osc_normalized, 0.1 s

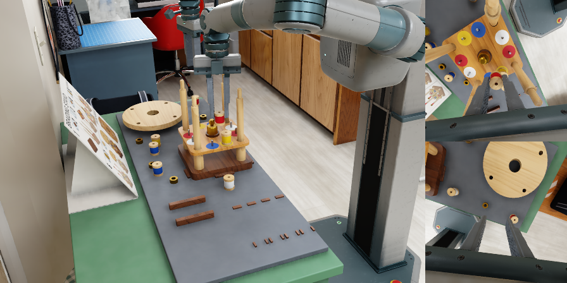R 517 -314 213, 0 0 -100, 21 -98 0, 45. L 553 73 193, 5 14 -99, -94 35 0, 29. Base. Camera 917 1204 749, -25 -84 -48, -95 31 -5

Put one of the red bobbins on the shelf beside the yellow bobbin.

[0.000, 0.000, 0.000, 0.000, 0.000, 0.000, 0.30, -0.082, -0.016, -0.043, -0.007, 0.001, 0.026, 0.64, 0.000, 0.000, 0.000]
